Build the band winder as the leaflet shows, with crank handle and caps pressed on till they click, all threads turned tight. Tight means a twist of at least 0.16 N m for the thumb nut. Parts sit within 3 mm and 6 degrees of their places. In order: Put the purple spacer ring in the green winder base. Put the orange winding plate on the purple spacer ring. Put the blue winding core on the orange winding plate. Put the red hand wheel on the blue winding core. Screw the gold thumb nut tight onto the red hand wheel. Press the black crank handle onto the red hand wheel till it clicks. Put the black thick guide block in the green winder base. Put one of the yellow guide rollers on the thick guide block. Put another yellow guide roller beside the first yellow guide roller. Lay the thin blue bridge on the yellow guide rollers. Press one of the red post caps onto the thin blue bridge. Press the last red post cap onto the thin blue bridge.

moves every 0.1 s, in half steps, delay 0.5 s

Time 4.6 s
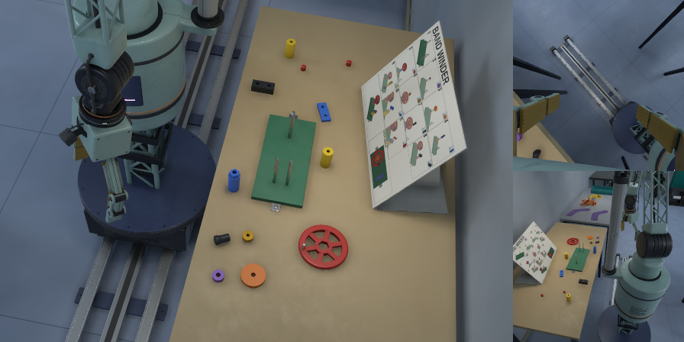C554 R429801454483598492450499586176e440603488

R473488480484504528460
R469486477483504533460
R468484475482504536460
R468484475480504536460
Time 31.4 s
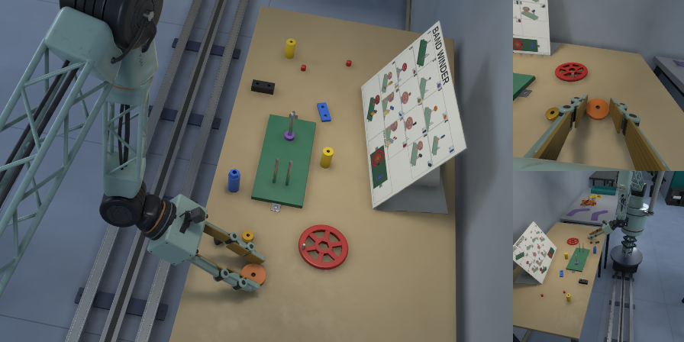C554 R517825419581557485482500402056e454657442

R523442593502476499500
R524442595502476499500
R524444595502476499500
R525452597502478499500
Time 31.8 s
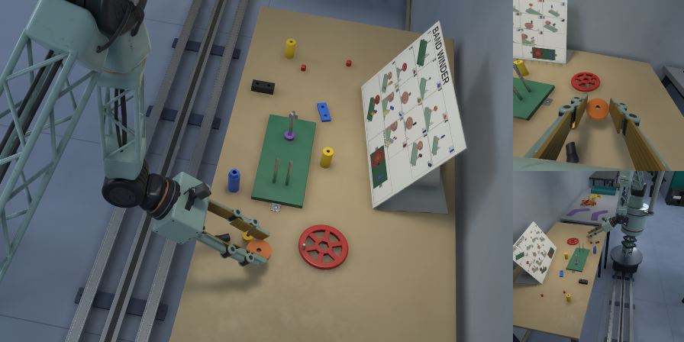C554 R520813434581558493492499400056e449645435

R527460600504478498500
R526472605504476498500
R528482609504476498500
R528494609504476498500
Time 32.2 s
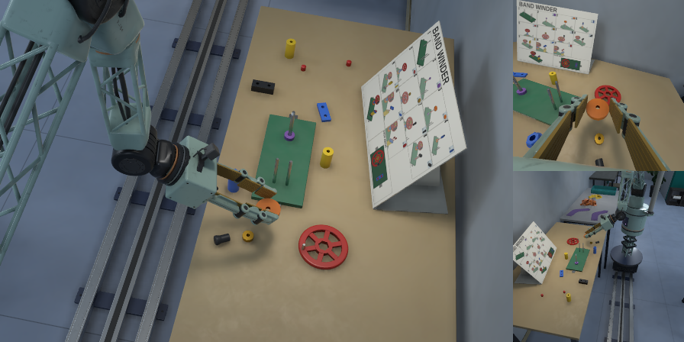C554 R525801454581558505507499400056e446635428

R528504609503476501500
R526508609503474501500
R526508609503474501500
R526510605504476500500
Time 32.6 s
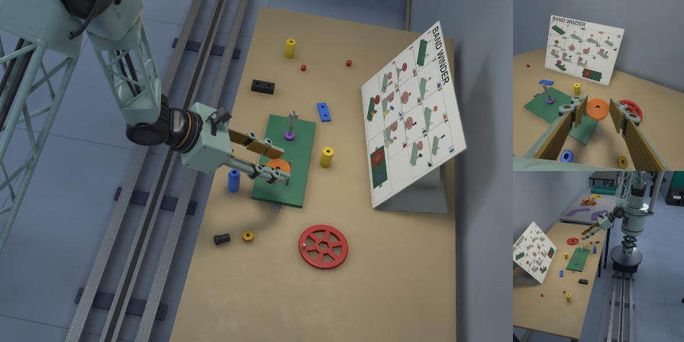C554 R530793476580557517522499402056e445633427

R526510599504478500500
R519508575504482498500
R511506550502486499500
R505504524
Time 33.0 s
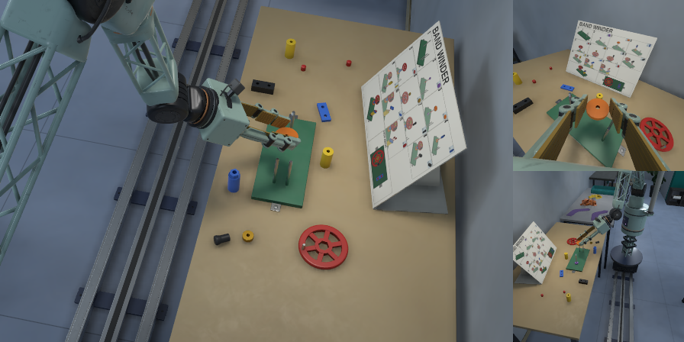C554 R536793499576558529536498407056e449638430

R501502506503496501500
hold
R501502497
hold
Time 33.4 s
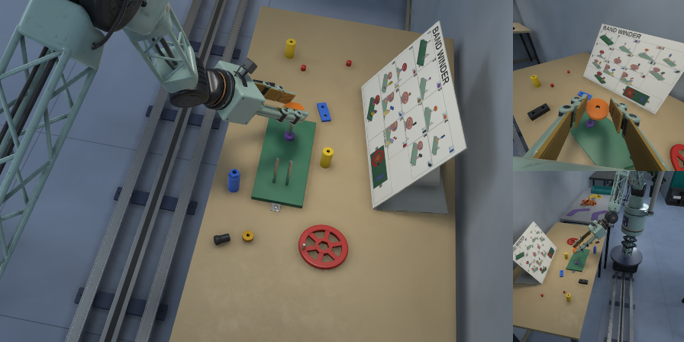C554 R540795518572558538547499412056e452644433

hold
hold
R502510499
R501518497498500501500
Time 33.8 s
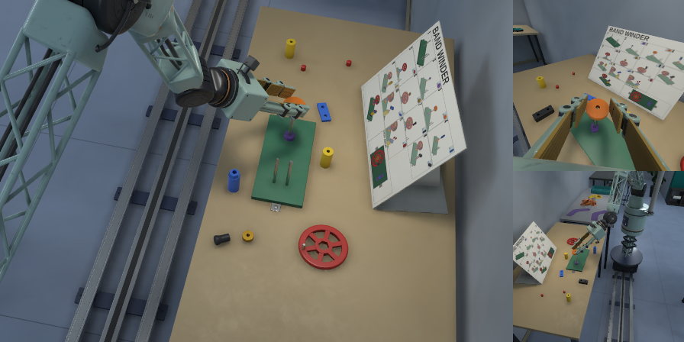C554 R541795520571557541550500413056e453644433

R502522499
R500522500
R500524500
R500528500
R500546500
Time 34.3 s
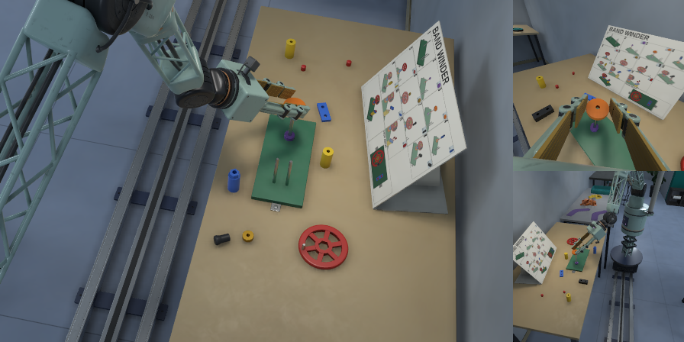C554 R541796520571558540550500413056e453645434

R500568500
R500578500
R499570498
R499552498
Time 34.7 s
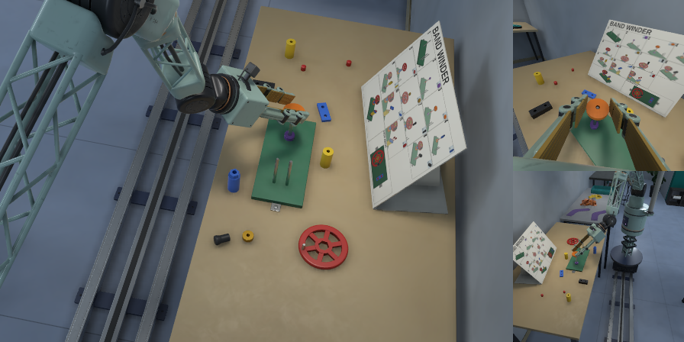C554 R541801520571558540550499413056e454649436

R499530498
R499512498
hold
hold
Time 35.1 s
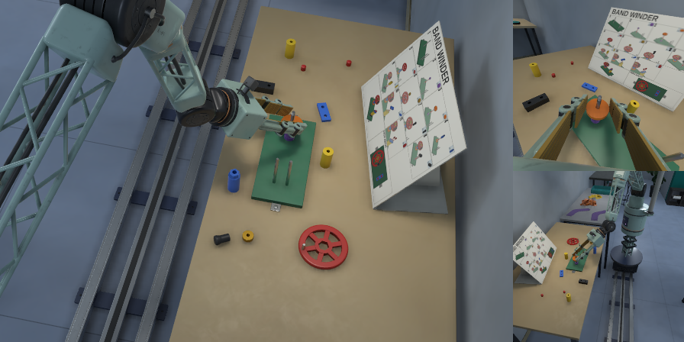C554 R541815520571558540549499413056e458661442

R500502500500500500513
hold
hold
hold
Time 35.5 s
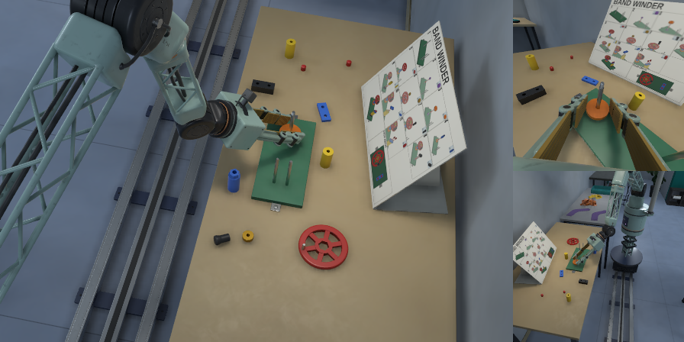C554 R541820519571557540550500413056e458664443

hold
hold
hold
hold
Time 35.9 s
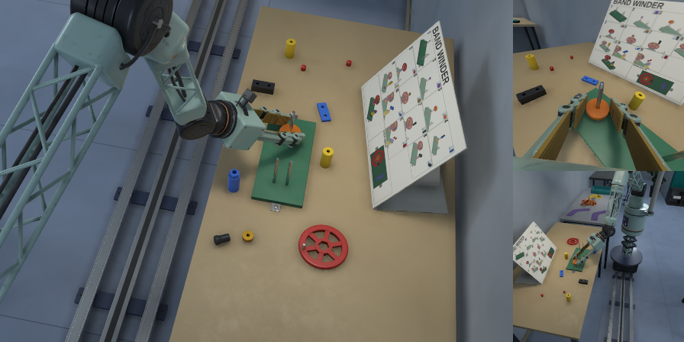C554 R541821519571557540550500413069e458664443

R490490494
R480480487
R472470483
R466468481
R456466468
R445468456
